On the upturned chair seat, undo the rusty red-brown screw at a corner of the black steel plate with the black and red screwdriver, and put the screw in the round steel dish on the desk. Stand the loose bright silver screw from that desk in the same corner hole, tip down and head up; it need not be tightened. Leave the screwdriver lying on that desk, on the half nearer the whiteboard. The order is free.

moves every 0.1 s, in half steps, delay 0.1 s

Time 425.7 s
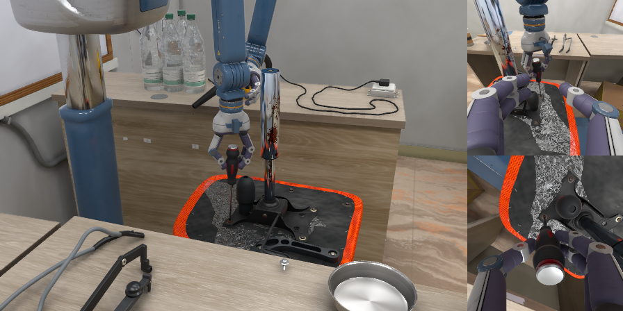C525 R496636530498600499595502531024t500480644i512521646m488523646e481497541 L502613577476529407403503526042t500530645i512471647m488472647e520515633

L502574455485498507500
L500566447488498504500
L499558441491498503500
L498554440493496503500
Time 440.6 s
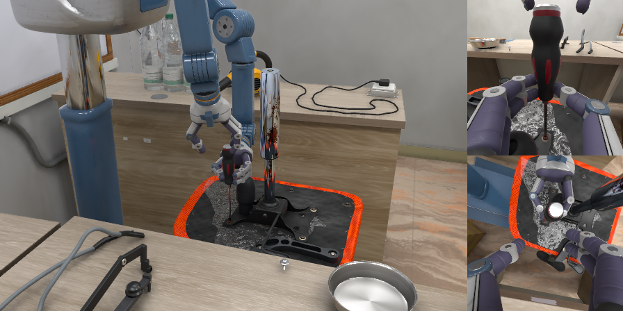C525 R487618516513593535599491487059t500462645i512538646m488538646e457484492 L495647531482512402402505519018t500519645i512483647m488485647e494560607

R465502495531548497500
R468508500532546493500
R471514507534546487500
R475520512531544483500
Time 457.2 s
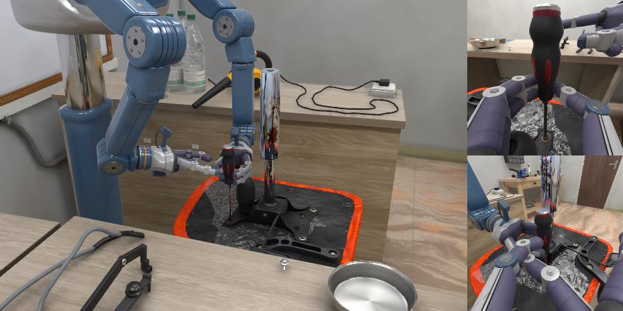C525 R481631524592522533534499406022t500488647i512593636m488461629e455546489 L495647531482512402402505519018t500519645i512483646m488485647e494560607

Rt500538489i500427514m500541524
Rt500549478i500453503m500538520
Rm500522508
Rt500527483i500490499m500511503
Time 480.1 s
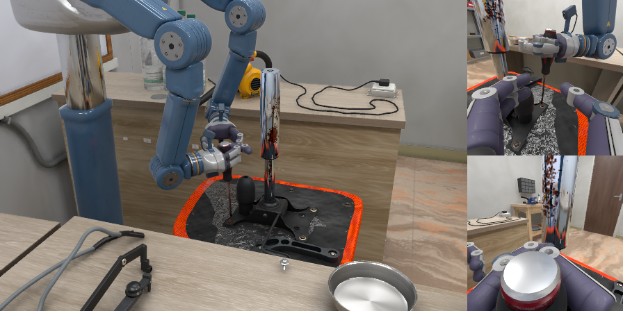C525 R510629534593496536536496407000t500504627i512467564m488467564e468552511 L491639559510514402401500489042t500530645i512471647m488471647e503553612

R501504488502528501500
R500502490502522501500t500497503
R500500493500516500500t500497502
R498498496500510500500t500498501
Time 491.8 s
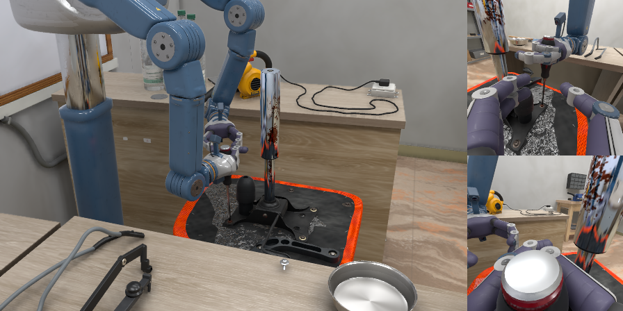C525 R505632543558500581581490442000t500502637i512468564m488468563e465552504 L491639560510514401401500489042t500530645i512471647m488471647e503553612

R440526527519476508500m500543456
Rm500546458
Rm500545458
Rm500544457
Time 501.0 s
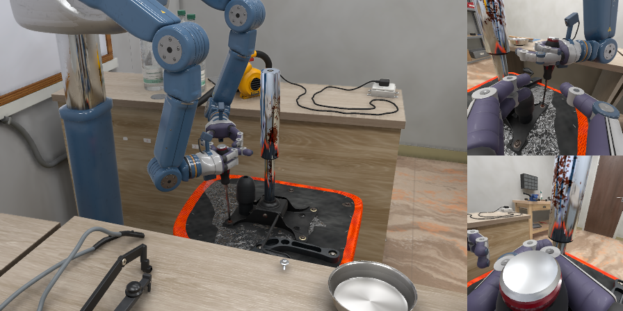C525 R508632538588498547547490412000t500501638i512468564m488468563e466553509 L491638560510514401401500489042t500530645i512471647m488471647e503553612

R493514503m500548460
Rt500507497m500546460
Rm500546459
Rm500548459
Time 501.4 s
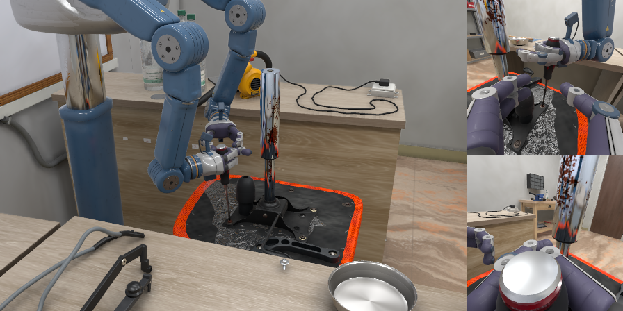C525 R508632538587498549548490413000t500502637i512468564m488468563e466553509 L491638560510514401401500489042t500530645i512471647m488471647e503553612

R494514501m500547458
R497514501508492496500m500546459
R500514500m500544457
R501514498m500547459
R500514500m500545459
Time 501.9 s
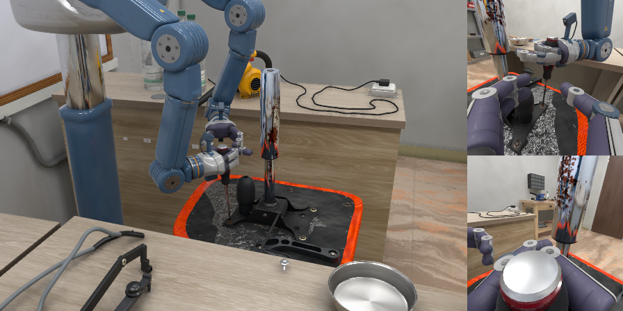C525 R508632538587499550549491413000t500501638i512468564m488468563e466553508 L491638560510514401401500489042t500530645i512471647m488471647e503553612

Rm500545458
Rm500547459
Rm500547458
Rt500506497m500545458
R493514503507488493500m500544456
R491516506506480492500t500509496m500547458
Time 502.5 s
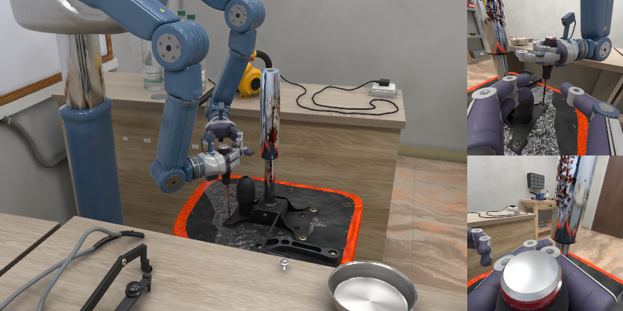C525 R509632538587499549549491413000t500501637i512468564m488468563e466553509 L491638560510514401401500489042t500530645i512471647m488471647e503553612

R489518509506476492500m500545458
R485520511507474493500m500544458
R480520511507478493500t500506498m500547459
R478520511509484494500m500547458
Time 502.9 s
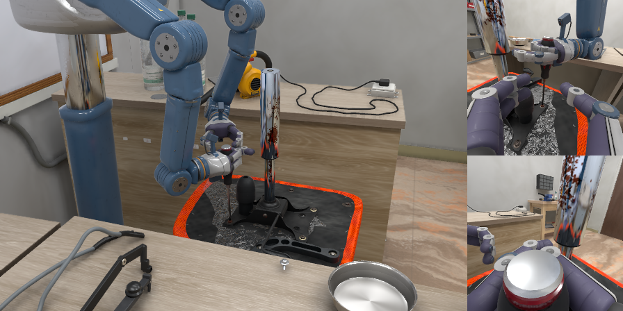C525 R510632539580498560559490420000t500502637i512468564m488468563e466552507 L491638560510514401401500489042t500530645i512471647m488471647e503553612

R475520512m500546459
Rt500509496m500545457
Rm500548460
Rm500547460
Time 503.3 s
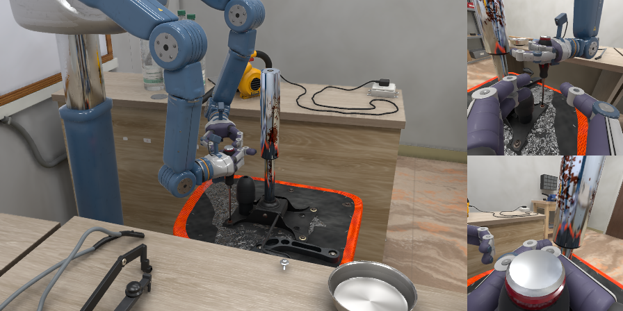C525 R511632539579498561560491421000t500501638i512468564m488468563e466552507 L491638560510514401401500489042t500530645i512471647m488471647e503553612

R467522516t500506498
R463524518m500549460
R457524519
R454526521m500547461
R455526520m500546458
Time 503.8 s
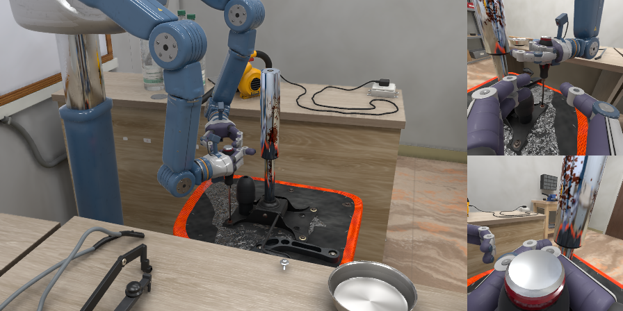C525 R510632539579498561560490421000t500501638i512468564m488468563e465552507 L491638560510514401401500489042t500530645i512471647m488471647e503553612

R459526520m500549461
R461526517509490494500m500548461
Rm500547460
Rm500550461
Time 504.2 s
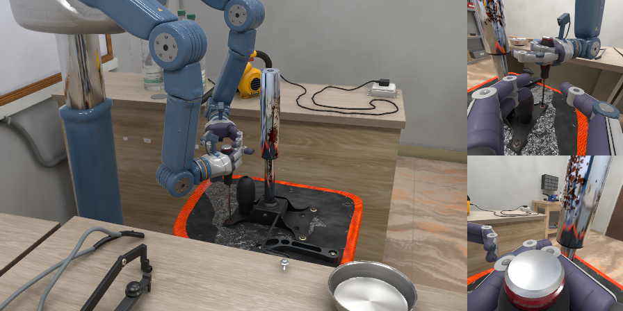C525 R509632540579498561561488421000t500501638i512468564m488468563e466552507 L491638560510514401401500489042t500530645i512471647m488471647e503553612

Rm500549460
R459528518512490496500m500548461
R456528518m500547459
R455528520m500550461
R455528520514490497500m500548461
Rm500547460
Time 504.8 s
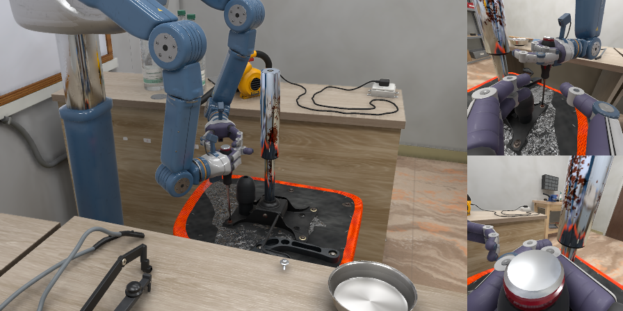C525 R508632540579498561561488421000t500501638i512468564m488468563e465552507 L491638560510514401401500489042t500530645i512471647m488471647e503553612

Rm500549461
R459528518m500549460
Rm500547460
R459528518513488499500m500546458
R454528521513482499500m500548460
R451528525514476500500t500507498m500546460
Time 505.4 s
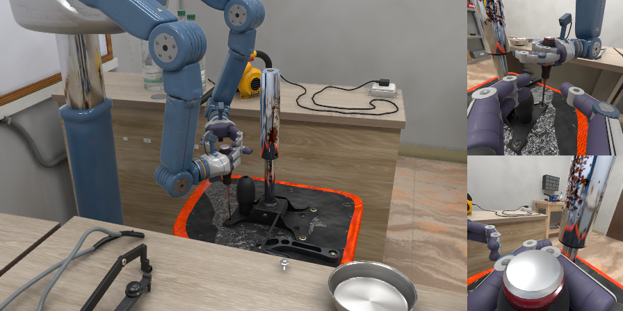C525 R508632540578499562562488422000t500501638i512468564m488468563e465552507 L491638560510514401401500489042t500530645i512471647m488471647e503553612

R449528525514472500500m500546459
R449528525515474503500m500548459
R451528522515480503500t500508497m500547459
Rt500508496m500546459
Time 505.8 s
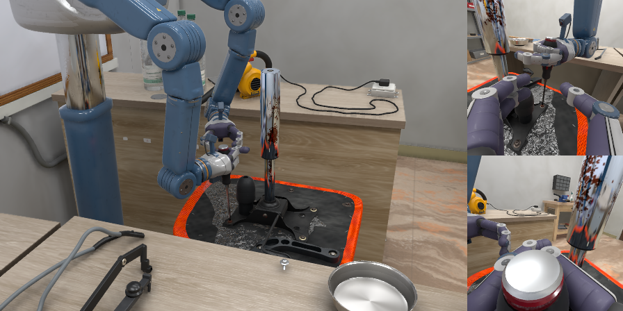C525 R506632542570499571571488430000t500500639i512468564m488468563e465552505 L491638560510514401401500489042t500530645i512471647m488471647e503553612

Rm500544457
Rm500547459
R457528516517488504500t500508496m500546459
R455528520518482505500m500545458
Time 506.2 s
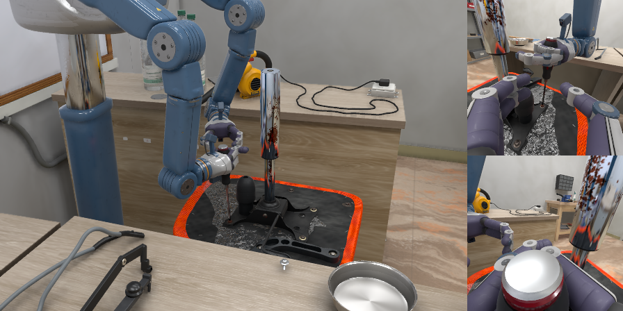C525 R506632542569499572571487431000t500501638i512468564m488468563e465552505 L491638560510514401401500489042t500530645i512471647m488471647e503553612

R452528523520476506500t500507496m500547459
R449528525520472506500t500507497m500547458
R446528526520474506500m500545459
Rm500544456
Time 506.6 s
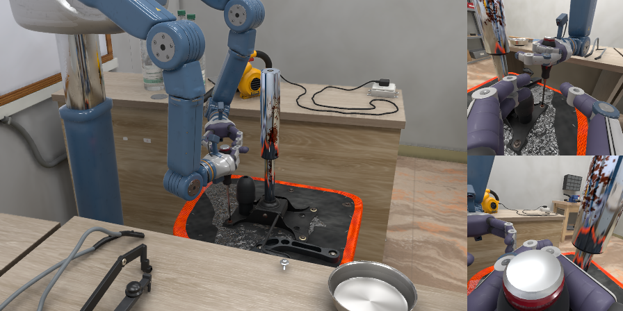C525 R506632543562499578577488438000t500502637i512468564m488468563e465552505 L491638560510514401401500489042t500530645i512471647m488471647e503553612

R444528525519486508500t500506498m500547458
Rm500545458
Rm500544458
R444528525t500506497m500547458
R440528527520482506500m500546458
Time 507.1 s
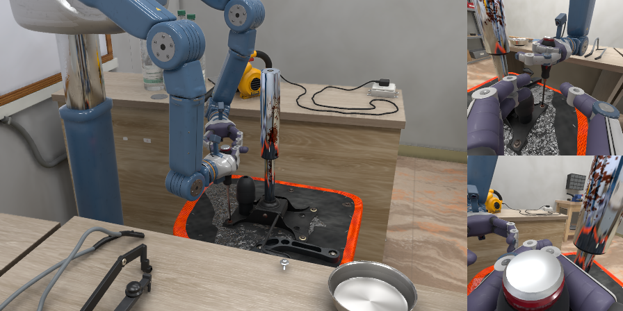C525 R505632543561500579579488439000t500501638i512468564m488468563e465552505 L491638560510514401401500489042t500530645i512471647m488471647e503553612

R435528530520476506500m500545458
R431530533522474508500m500543456
R429530536522472508500t500506498m500546458
R427530535522476510500m500545458
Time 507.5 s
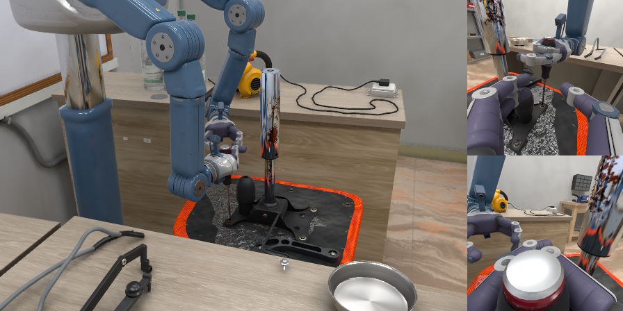C525 R504632544555500584583487446000t500501637i512468564m488468563e464552505 L491638560510514401401500489042t500530645i512471647m488471647e503553612

Rm500544458
Rm500546458
Rm500546457
Rm500545458
R428528533524482512500m500543456
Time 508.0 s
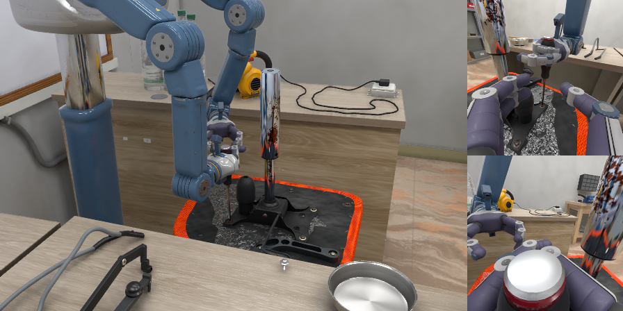C525 R504633544552500586585487449000t500501638i512468564m488468563e464552505 L491638560510513401401500489042t500530645i512471647m488471647e503553612

R423528537524478514500m500546458
R421530537524476514500m500545458
R419528539524474514500m500544457
R421528537526476515500m500546458
